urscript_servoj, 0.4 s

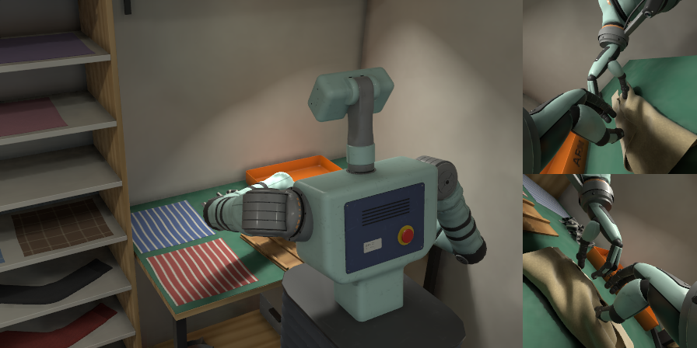R joints -2 35 -7 133 33 -60 35, 444 -245 50, 39 8 -92, 89 20 40, 34, tips 13 16 104, 18 63 105, 3 63 105. L joints 72 15 -67 74 101 -40 -25, 463 -188 49, 0 -34 -94, -1 94 -34, 20, tips 12 -23 104, 17 -56 105, 3 -56 105. Torso joints 197. Base. Camera -899 811 1013, 78 -44 -44, -49 -87 2
servoj([-0.0284, 0.6080, -0.1167, 2.3161, 0.5699, -1.0555, 0.6178]) # right
rq_move(147) # right
set_thumb([0.013, 0.016, 0.104]) # right
set_index([0.018, 0.063, 0.105]) # right
set_middle([0.003, 0.063, 0.105]) # right
servoj([1.2517, 0.2559, -1.1707, 1.2889, 1.7616, -0.7033, -0.4374]) # left
rq_move(191) # left
set_thumb([0.012, -0.023, 0.104]) # left
set_index([0.017, -0.056, 0.105]) # left
set_middle([0.003, -0.056, 0.105]) # left
set_torso([0.197])
set_base([0.000, 0.000, 0.0000])

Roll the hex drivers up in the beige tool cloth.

servoj([-0.0248, 0.6150, -0.1083, 2.3328, 0.5858, -1.0786, 0.6297]) # right
rq_move(146) # right
set_middle([0.004, 0.063, 0.105]) # right
rq_move(189) # left
set_middle([0.003, -0.056, 0.104]) # left
